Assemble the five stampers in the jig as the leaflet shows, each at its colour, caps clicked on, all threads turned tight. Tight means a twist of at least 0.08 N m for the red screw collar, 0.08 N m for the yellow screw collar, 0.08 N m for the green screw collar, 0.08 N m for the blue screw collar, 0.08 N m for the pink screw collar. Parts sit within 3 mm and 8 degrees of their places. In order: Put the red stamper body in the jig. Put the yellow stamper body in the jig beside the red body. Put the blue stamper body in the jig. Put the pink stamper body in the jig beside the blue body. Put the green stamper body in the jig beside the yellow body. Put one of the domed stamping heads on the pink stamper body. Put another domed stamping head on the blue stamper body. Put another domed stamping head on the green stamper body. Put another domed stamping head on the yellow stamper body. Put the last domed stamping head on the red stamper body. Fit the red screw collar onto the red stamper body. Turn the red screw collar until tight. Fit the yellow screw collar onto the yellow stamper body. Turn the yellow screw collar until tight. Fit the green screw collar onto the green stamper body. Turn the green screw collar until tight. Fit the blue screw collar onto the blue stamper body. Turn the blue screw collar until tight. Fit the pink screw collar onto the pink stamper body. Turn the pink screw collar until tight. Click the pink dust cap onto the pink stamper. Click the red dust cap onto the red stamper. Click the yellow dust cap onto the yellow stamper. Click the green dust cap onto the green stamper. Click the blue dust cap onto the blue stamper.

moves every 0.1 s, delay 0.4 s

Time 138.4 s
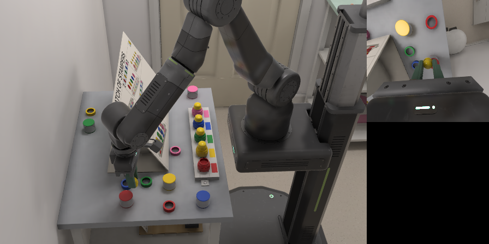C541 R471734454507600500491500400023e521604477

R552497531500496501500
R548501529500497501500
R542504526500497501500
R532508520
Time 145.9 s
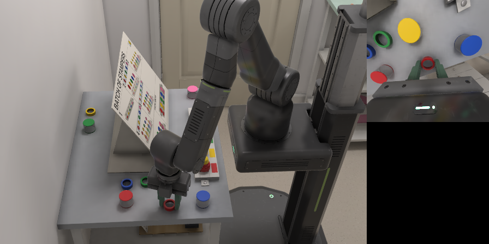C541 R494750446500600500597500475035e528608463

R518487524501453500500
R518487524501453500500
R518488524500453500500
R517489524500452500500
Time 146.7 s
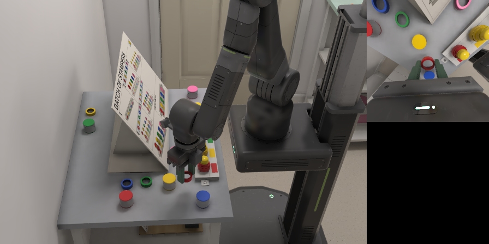C541 R506737463500600500560500580035e540595479

R516494522501456500500
R514496519500461499500
R511501515500470499500
R508505511500479500500
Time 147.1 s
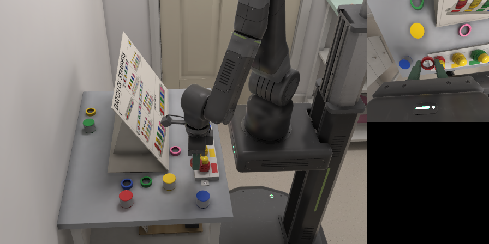C541 R514733473499600500494500600035e547590487

R504504505500489500500
hold
R500500501
R500500501
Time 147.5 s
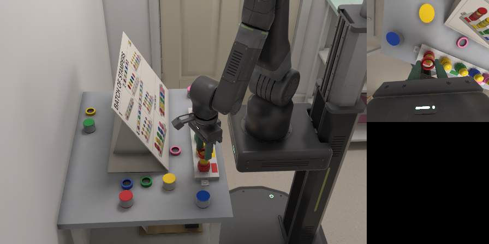C541 R519732480500600500449500586035e551588492

hold
hold
R500500500
R499501500
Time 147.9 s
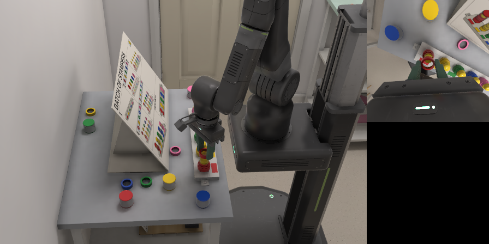C541 R520733481500600500440500580035e550588492

hold
R500500500
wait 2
R500505501
R500511502
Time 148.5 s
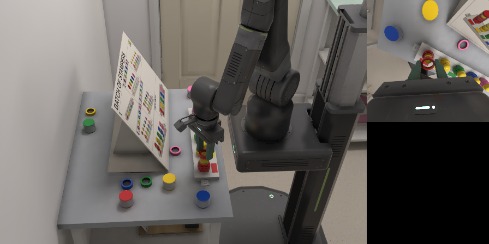C541 R519734481500600500441500580035e549588491

R500514502
R500512501
R500509500
R500507500
R500506501
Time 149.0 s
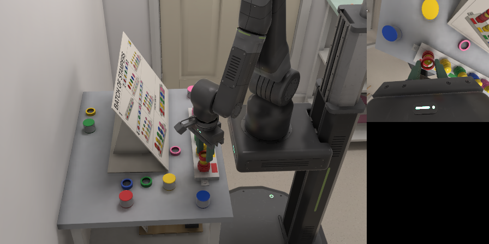C541 R519737481500600500441500580035e547589489

R500505500500502500500
R501505500500516500500
R501505500500532500500
R501504500499545500500
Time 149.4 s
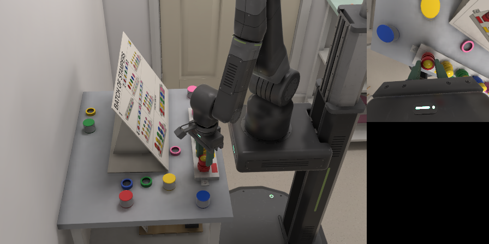C541 R519741481500600500441500580035e543592484

R501502500499552500500
R501500501500555500500
R501500500500555500500
R501500500500556499500
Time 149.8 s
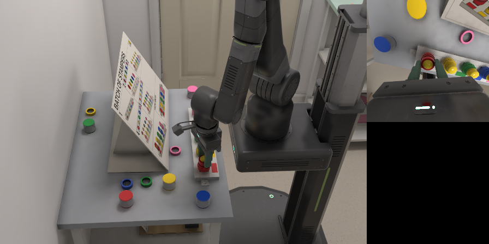C541 R520742481500600500468500595036e542593482

R501500500500556499500
R501500500500556499500
R501500500500556500500
R501500500500556500500
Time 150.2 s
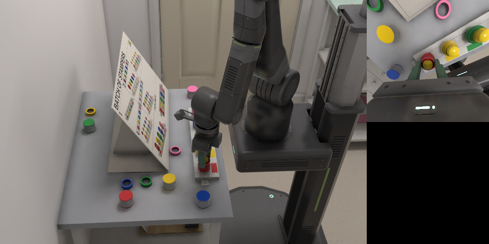C541 R519742481499600500546501589035e541593482

R501500500500555499500
R501501501500555499500
R501501501500556499500
R501501500500556499500
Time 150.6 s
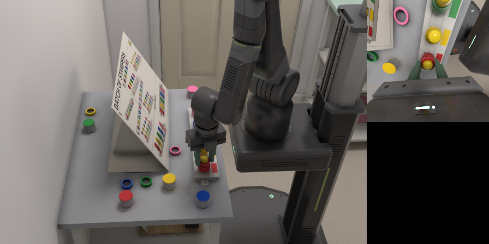C541 R519742481499600500597501526035e541593481

R501501500499556499500
R501500500499556499500
R501500499499556499500
R501500499499556500500
